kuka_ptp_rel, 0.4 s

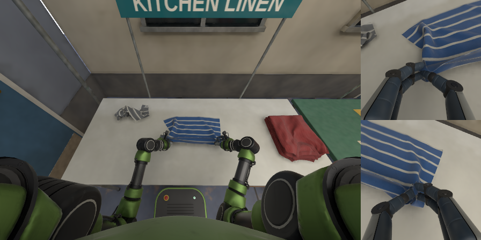R joints 27 -12 116 45 -100 34, 478 -279 856, 67 5 -74, 33 -91 24, 0, tips 0 -17 142, 12 -5 144, -12 -4 144. L joints -10 -16 120 36 -78 61, 477 97 862, 67 -6 -74, -33 -91 -23, 0, tips 0 7 143, 12 -2 145, -12 -1 146. Torso joints 625. Base. Head 0 55. Camera 104 0 1621, 57 0 -82, 0 -100 0

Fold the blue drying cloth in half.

R: PTP_REL {A1 0.17, A2 -0.26, A3 0.40, A4 0.07, A5 -0.14, A6 -0.08}
L: PTP_REL {A1 -0.06, A2 -0.27, A3 0.32, A4 -0.04, A5 0.07, A6 0.02}
SET_base({forward -4.1, left 0.1, turn_left 0.02})
